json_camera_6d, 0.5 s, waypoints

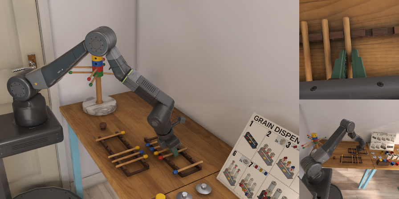R 109 234 1305, 33 73 60, 51 39 -76, 9. Camera 800, 2 -90 -44
{"arm": {"position": [0.109, 0.234, 1.305], "rotation": [0.793, -0.556, 0.249, 0.515, 0.393, -0.762], "gripper": 0.009}}

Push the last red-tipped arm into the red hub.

{"arm": {"position": [0.100, 0.200, 1.303], "rotation": [0.758, -0.579, 0.299, 0.572, 0.373, -0.730], "gripper": 0.000}}
